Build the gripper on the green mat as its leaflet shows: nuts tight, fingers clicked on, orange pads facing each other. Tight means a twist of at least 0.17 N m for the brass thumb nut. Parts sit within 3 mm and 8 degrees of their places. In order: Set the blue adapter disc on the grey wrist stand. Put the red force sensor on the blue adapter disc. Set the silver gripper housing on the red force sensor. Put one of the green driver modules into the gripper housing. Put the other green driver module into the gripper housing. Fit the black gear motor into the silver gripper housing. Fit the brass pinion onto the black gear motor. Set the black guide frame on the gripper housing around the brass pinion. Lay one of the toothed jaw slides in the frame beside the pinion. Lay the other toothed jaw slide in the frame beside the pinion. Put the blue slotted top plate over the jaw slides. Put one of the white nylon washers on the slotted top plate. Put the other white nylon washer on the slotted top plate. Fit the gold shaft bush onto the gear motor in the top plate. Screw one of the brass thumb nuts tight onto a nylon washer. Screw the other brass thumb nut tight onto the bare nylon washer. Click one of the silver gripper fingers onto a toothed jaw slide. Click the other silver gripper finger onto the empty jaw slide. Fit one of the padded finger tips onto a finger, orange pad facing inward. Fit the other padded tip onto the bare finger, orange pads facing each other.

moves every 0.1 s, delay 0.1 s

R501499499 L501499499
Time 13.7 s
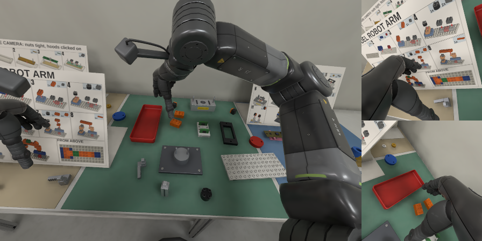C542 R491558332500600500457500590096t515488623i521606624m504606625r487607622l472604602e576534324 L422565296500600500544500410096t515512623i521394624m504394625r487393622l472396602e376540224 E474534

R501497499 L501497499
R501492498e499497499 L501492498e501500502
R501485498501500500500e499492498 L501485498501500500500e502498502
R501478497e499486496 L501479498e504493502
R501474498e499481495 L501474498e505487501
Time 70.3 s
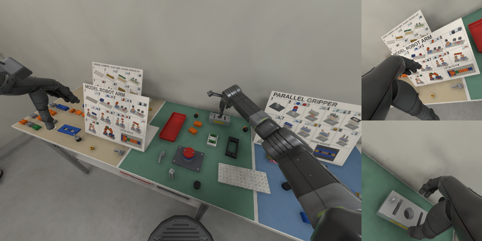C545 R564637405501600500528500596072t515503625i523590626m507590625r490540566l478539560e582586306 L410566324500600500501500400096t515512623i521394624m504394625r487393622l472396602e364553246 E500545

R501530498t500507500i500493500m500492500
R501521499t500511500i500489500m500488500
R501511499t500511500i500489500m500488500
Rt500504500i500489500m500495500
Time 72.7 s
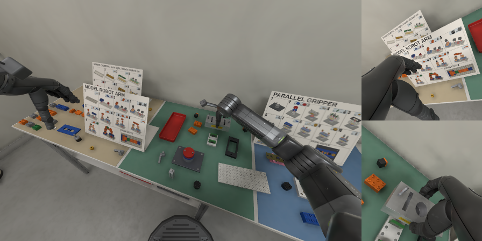C545 R550628374501600501530499595052t515512625i523578626m507578626r489542556l478541551e597593294 L410566324500600500501500400096t515512623i521394624m504394625r487393622l472396602e364553246 E500545

R460491458e487509503
R458492459499501500500e482510505
R457492460e478510506
R457493460500501500500e474510508
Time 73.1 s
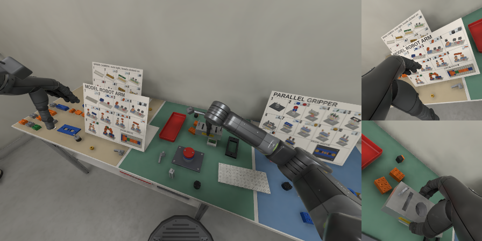C545 R535625358501600500531500595052t515512625i523578626m507578626r489542556l478541551e594596294 L410566324500600500501500400096t515512623i521394624m504394625r487393622l472396602e364553247 E500545

R457494460e470510508
R459494462e468510508
R462493465499501500500e470502511
R470499471e479495511
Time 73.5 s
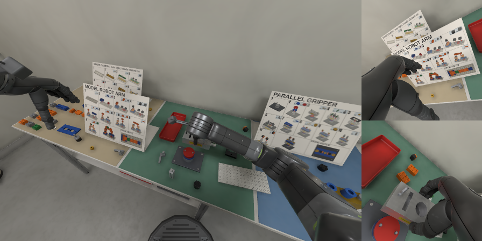C545 R518623343501600501532499595052t515512625i523578626m507578626r489542556l478541551e583600297 L410566324500600500501500400096t515512623i521394624m504394625r487393622l472396602e364553247 E500545

R481508481e488497506
R491512489e494503500
R496509495e496505499
Re497502500 L502498499
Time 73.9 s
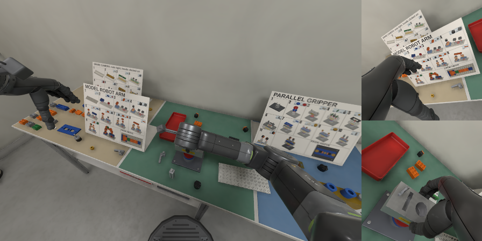C545 R511626336501600500533500594052t515512625i523578626m507578626r489542556l478541551e578600299 L411566324500600500501500400096t515512623i521394624m504394625r487393622l472396602e365553247 E500545

R500499499
hold
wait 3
R502500500
R502502500
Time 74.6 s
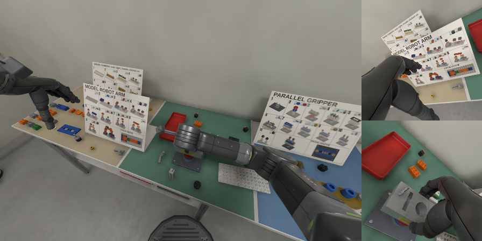C545 R510627335501600500533500594052t515512625i523578626m507578626r489542556l478541551e577601299 L411566324500600500501500400096t515512623i521394624m504394625r487393622l472396602e364553247 E500545

R502504499
R501503499
R501503499
R501503500
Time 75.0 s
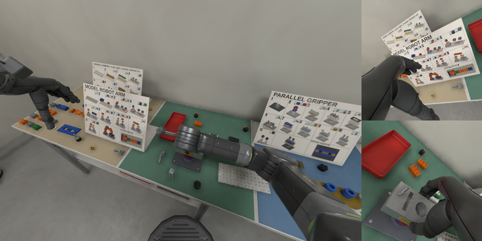C545 R511629335501600500533500594052t515512625i523578626m507578626r489542556l478541551e577602298 L411566324500600500501500400096t515512623i521394624m504394625r487393622l472396602e364553247 E500545

R501504499
R501504499
R501504499
R501503499
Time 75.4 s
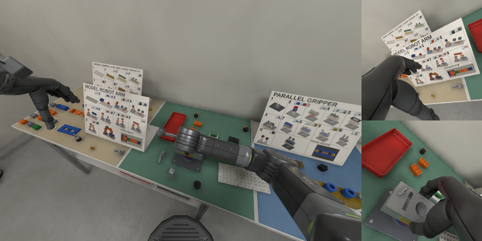C545 R511631336501600500533500594052t515512625i523578626m507578626r489542556l478541551e578603298 L411566324500600500501500400096t515512623i521394624m504394625r487393622l472396602e364553247 E500545

R501501500
hold
hold
R501498499
hold
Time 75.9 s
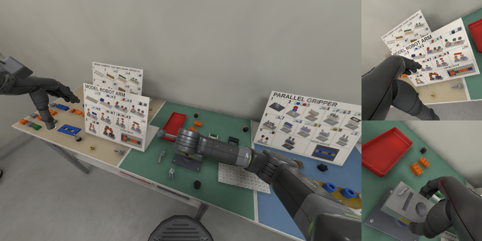C545 R511632336501600500533500594052t515511625i523578625m507578626r489542556l478541551e578603297 L411566324500600500501500400096t515512623i521394624m504394625r487393622l472396602e364553247 E500545

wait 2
R501499499t502523497i499489499m499488497
Rt500504500i500498500m500498500
Rt500499500i500501500m500501500
Rt500499500i500501500m500501500
Rt500499500i500502500m500502500
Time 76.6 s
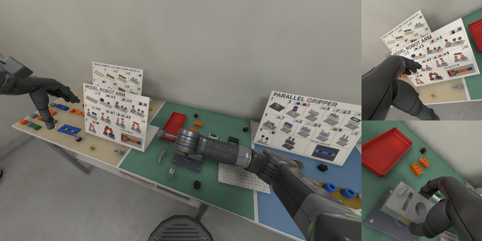C545 R511632336501600500533500594056t515509625i524580626m507580626r489542556l478541551e578603297 L411566324500600500501500400096t515512623i521394624m504394625r487393622l472396602e364553247 E500545

Rt500498500i500502500m500502500
Rt500494499i500507499m500507499r500499502l500499502
Rt500496500i500507500r501497503l500499503
Rt500498500i500505500r500498506l501498506
Rt500501500i500501500r500499504l500500504
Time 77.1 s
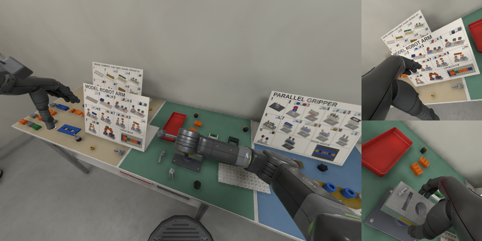C545 R511632336501600500533500594068t515504624i524587625m507587625r490540559l478540553e578603297 L411566324500600500501500400096t515512623i521394624m504394625r487393622l472396602e364553247 E500545

R501497500r500500503l500500502
R501491500r500500502l500500502
R501483500t500501500r500500502
R501476500r500500502e498486511
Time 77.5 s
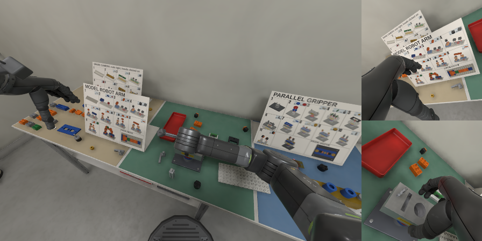C545 R511630336501600500533500594067t515506624i524587625m507587625r490540563l478540557e578603298 L411566324500600500501500400096t515512623i521394624m504394625r487393622l472396602e364553247 E500545

R501473500r500500502l501500502e502473518
R502474499r500500502e505465520
R502480499e504468517
R502488499
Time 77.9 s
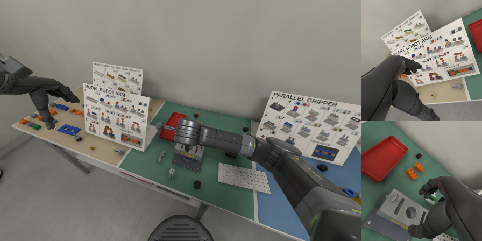C545 R511621336501600500533500594066t515506624i524587625m507587625r490540565l479540559e578594303 L411566324500600500501500400096t515512623i521394624m504394625r487393622l472396602e365553247 E500545

R501495500500500500500l500499500
hold
hold
hold
Rt500499500i499502500m499497500
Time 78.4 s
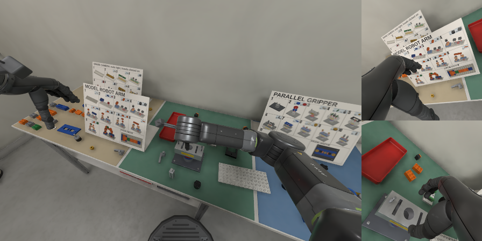C545 R511619336501600500533500594066t515506624i524587625m507587625r490540566l478539559e579589306 L411566324500600500501500400096t515512623i521394624m504394625r487393622l472396602e364553247 E500545

Rt500494501i497508501m498480493
Rt500487500i494514500m498464476
Rt500484498i493515498m500463459
Rt500488498m502477459
